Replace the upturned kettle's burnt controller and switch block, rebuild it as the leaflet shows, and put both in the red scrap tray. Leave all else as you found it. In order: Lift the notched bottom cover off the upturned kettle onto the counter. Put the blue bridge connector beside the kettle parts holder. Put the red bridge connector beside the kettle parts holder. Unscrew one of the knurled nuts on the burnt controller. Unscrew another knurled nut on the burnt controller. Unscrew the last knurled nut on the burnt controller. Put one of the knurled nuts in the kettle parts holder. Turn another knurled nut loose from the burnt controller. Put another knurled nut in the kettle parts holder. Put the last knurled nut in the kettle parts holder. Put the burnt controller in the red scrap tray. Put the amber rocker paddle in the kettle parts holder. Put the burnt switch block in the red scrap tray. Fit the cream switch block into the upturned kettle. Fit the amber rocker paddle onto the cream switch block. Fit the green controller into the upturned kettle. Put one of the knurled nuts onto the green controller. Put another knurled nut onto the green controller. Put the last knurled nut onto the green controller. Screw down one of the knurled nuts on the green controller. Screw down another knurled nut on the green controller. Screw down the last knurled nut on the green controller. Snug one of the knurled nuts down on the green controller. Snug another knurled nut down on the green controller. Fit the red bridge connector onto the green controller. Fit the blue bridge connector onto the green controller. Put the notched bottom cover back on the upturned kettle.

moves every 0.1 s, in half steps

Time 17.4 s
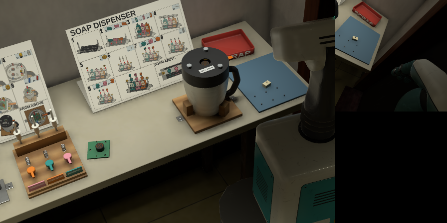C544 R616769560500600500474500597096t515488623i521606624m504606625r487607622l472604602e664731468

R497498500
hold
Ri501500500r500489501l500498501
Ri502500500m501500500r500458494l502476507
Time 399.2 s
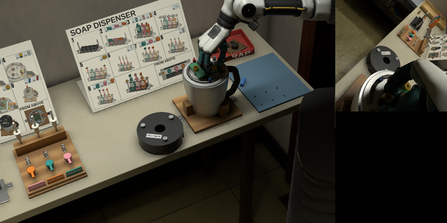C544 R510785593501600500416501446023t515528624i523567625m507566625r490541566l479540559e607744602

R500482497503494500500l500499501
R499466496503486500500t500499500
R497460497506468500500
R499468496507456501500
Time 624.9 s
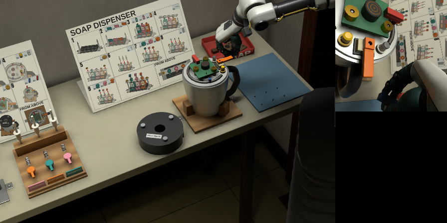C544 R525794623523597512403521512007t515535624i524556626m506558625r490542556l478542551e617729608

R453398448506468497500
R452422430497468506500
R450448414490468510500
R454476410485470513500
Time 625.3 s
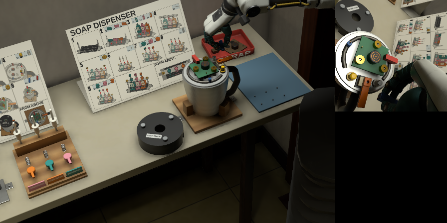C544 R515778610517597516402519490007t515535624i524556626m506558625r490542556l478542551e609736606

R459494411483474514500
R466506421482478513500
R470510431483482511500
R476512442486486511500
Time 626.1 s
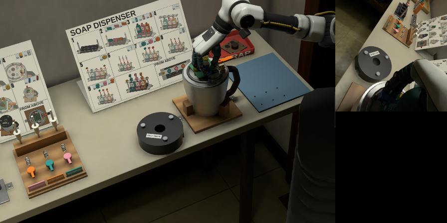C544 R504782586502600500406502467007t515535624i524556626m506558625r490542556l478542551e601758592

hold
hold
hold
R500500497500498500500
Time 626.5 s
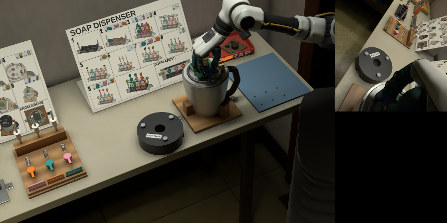C544 R504783586501600500406501466007t515535624i524556626m506558625r490542556l478542551e601758592

R500502497500496500500
R500502497
R499504499t502516494r500501500
R500506497
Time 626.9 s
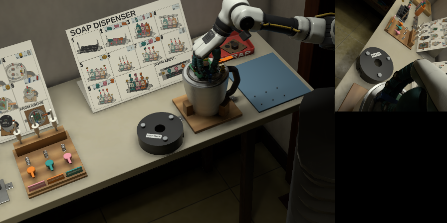C544 R504784586501600500406501465007t515535624i524556626m506558625r490543556l478542551e601758591

R500506497
R500504497
R499502499
hold
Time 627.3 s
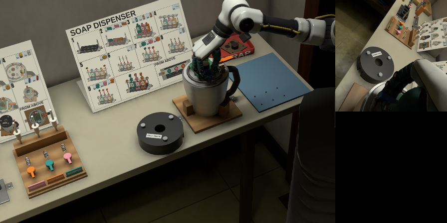C544 R504785586501600500406501465007t515535624i524556626m506557625r490543556l478542551e602759591

hold
R500502497
R500506497
R500508497
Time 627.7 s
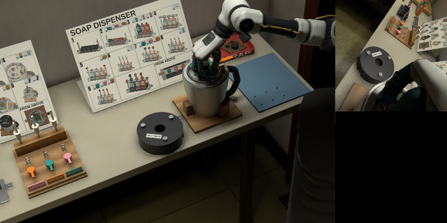C544 R504785586501600500406500465007t515535624i524556626m506557625r490543556l478542551e602759590

R499510499
hold
hold
R500504500
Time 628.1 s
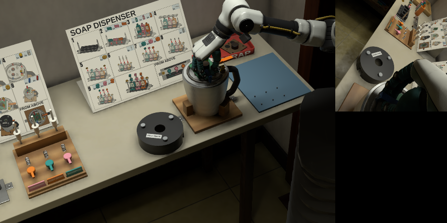C544 R504785586500600500406500465007t515534624i524556625m506557624r490543556l478542551e601759590

R499498499
R499496499
R500496497
R500496497
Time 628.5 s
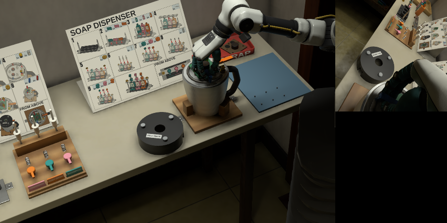C544 R504785586501600500406501465007t516535624i524556625m506557625r490543556l478542551e601759590

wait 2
R500500497
R499504499
R499506499
R500508497
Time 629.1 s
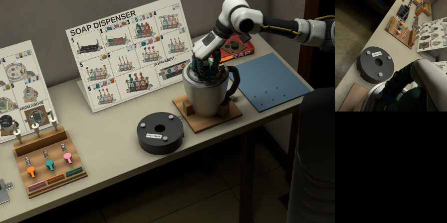C544 R504785586500600500406500465007t516534624i524556625m506557625r490543556l478542551e601759590

R500506497
R499502499t501512497i498493498m500495498
R499500499t500504499i499498499m500498499
Rt500499500i500501500m500501500
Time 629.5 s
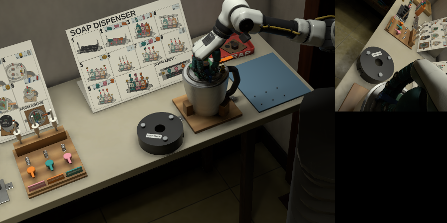C544 R504785586501600500406501465008t515533624i523556625m506557625r490543556l478542551e601759590

Rt500497500i501504500m500503500
Rt500495500i500505500m500505500
R500498497t500494500i500509500m500508501r500498503l501498502
Rt500497500i500507500m500509501r500497504l500499503
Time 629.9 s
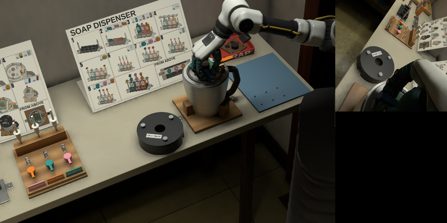C544 R504785586501600500406501465020t515528624i524563625m506562624r490542558l479541552e601759590

R500498497i500504500m500508502r500498506l501498506
R497488497t500501500m500506501l500499505
R496466496500502500500l500499502
R479452493497510500500t500489500i500512500m500513500r500500502l500500502
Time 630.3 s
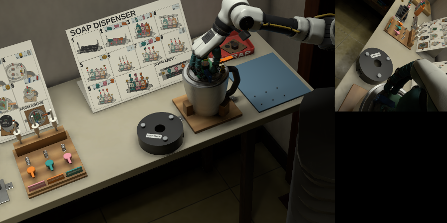C544 R503782586501600500406501466025t515528624i524566625m506569625r490541563l478539557e601758591

R452450486493526501500t500477500i500523500m500521500r500500502
R425466479487540501500m500518500
R409490475483552497500r500500502l500500502
R404518475482560490500
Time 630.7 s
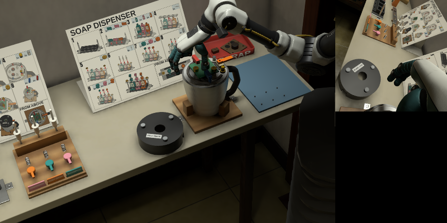C544 R488777582500599489400499495067t515506624i524588625m506589625r490540565l478539559e583767577

R404544478484564485500
R408566482491564480500
R414586485496562476500
R425592485501556476500
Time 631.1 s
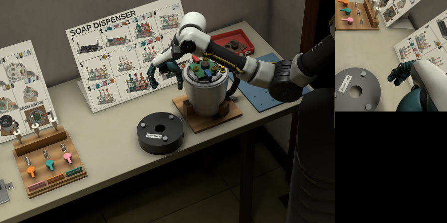C544 R470792578508598480409515537069t515505624i524588625m506589625r490540566l478539560e560769553

R433594485508550477500
R445586485510542482500
R453578485511534486500
R463570486510526490500
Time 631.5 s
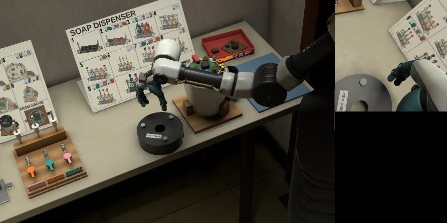C544 R460807576515597481423524560069t515505624i524588625m506589625r490540566l478539560e546762542

R472560489508520494500
R480550492507514499500
R490540493506508500500
R497530494503504500500
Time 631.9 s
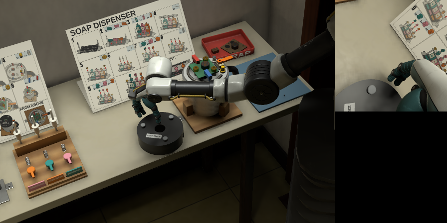C544 R455819574516597484431523569069t515505624i524588625m506589625r490540566l478539560e540757540

R500512497
hold
hold
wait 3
R504498499
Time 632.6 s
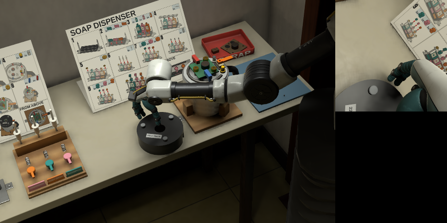C544 R455820574516597484431523569069t515505624i524588625m506589625r490540566l478539560e540756540

hold
hold
hold
R501506499
R500516497503502500500
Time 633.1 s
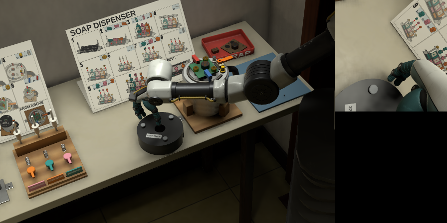C544 R455821574516597484431523569069t515505624i524588625m506589625r490540566l478539560e540757540

R500518497
R501514496
R501510499
R501504499t500507500i500494500m500494500
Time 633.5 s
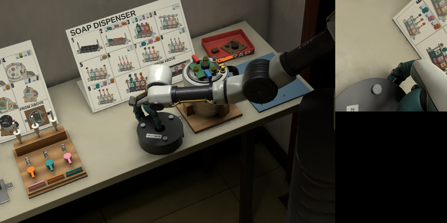C544 R455825574516597485432522570069t515505624i524588625m506589625r490540566l478539560e539756540

R501500499t500513500i500488500m500488500
Rt500513500i500488500m500488500
Rt500506500i500496500m500488500
Rt500510500i499497500m500497499r500500499l501500499
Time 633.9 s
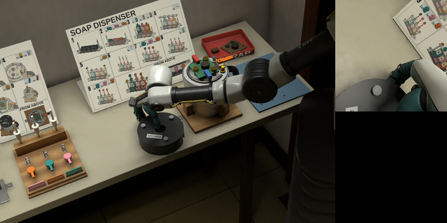C544 R455825574516598485432522570055t515511625i524581626m506581626r490540566l478539560e539755540

Rt501522497i499492499m500493497r500500497l501500497
Rt502532493i499487498m500489496
R501492499t502530494m500487497r500500497
R501490499t502530493i498484497m499484496r500500497l500500498
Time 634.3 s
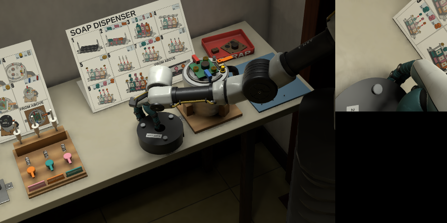C544 R455825574516598485432522570052t515514624i524581625m506582625r490540563l479540557e539756540

R501486499i498483498l500500498
R503482497r500500497l501501498
R503478497r500500497l501501498
R503478497
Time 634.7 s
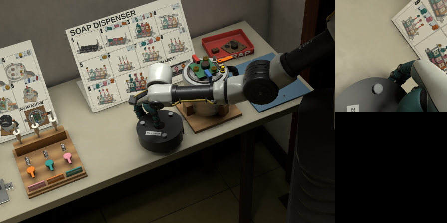C544 R455823574516598485432522570052t515514624i524581626m506581625r490540559l479540554e540756539

Rt502528494r500501497l500500498
hold
R500496497l500500498
hold
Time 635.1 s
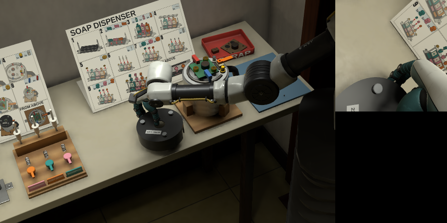C544 R455821574516598485432522570052t515514624i524581626m506581625r491541557l479540552e540757539

Rr499501499l500501499
R501484499
R503466500499500499500
R504444501500500497500
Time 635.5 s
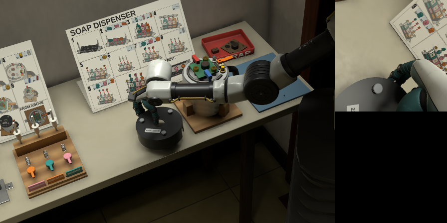C544 R455819574516597484432522570052t515514624i524581626m506581625r490542556l478541551e540757539

R506430506501500496500
R509414506501500496500
R510400507499500496500
R516390510496498496500
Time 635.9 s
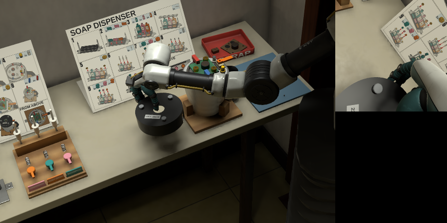C544 R456805575518597485432523570052t515514624i524581626m506581625r490542556l478541551e540757540

R520382514
R530380518494492500500
R540382522492488503500
R552398532490478504500
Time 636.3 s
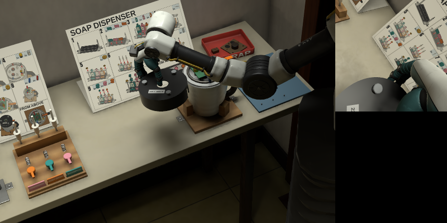C544 R462780579519597482429526566052t515514624i524581626m506581625r490542556l478541551e540755544

R567418543493466507500
R577444553499458510500
R579468553503454511500
R575486546506456508500
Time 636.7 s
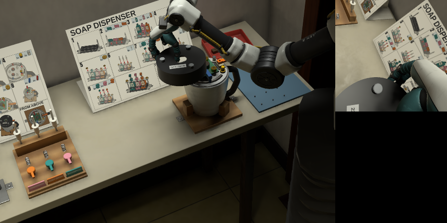C544 R476768589517598485413521544052t515514624i524581626m506581625r490542556l478541551e550760560

R568498539507460504500
R557504531506466503500
R548508525506472500500t501529494m501485497r500501500
R538512518504480499500
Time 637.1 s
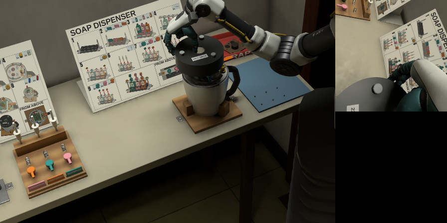C544 R488769597517598494404518522052t515514624i524581626m506581625r490542556l478541551e565762574

R526516511503488500500
R514514503500494500500
R506506500
hold
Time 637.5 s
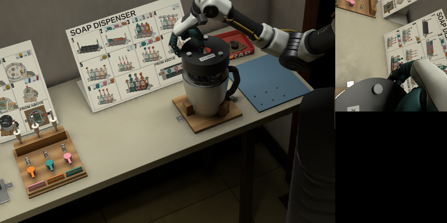C544 R491773599517598496403517517052t514514624i524581626m507581625r490543556l478541551e571763578

hold
hold
R500498497
R499500496501502499500
R499510496
